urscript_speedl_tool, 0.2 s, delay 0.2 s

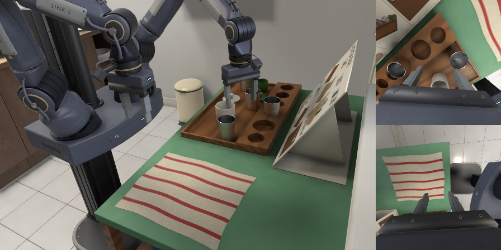R -164 352 660, -1 100 0, -87 0 50, 49. L 132 438 870, 1 100 0, -96 0 -29, 80. Base. Camera 571, -5 51 86, 99 10 0

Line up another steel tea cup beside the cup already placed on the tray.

speedl(in_tool([0.000, 0.000, 0.000, 0.00, 0.00, 0.00]), a=5) # right
rq_move(140) # right
speedl(in_tool([0.024, 0.087, 0.045, -0.02, 0.00, 0.04]), a=5) # left
rq_move(70) # left
set_base([0.000, 0.000, 0.00])
